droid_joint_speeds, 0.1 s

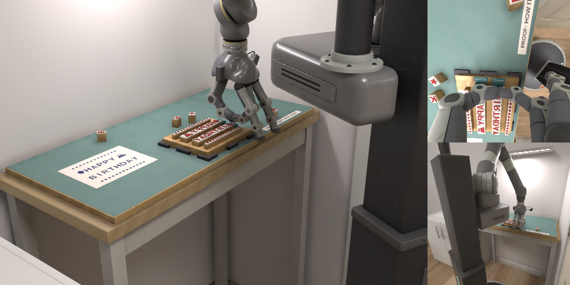R joints -45 45 -34 129 61 29 99, 448 91 912, 2 1 -100, -89 -45 -2, 0, tips 0 -10 156, 30 102 173, 0 6 158, -30 100 175. Torso joints 901. Base. Camera -675 661 1387, 84 -38 -39, -42 -91 -1

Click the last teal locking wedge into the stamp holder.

[-0.05, -0.07, -0.08, 0.03, -0.12, 0.05, 0.06, 1.00, 0.000, -0.139, 0.073, 0.000, 0.101, -0.068, 0.000, 0.191, 0.103, 0.000, 0.096, -0.054, 0.001, 0.000, 0.000, 0.00]
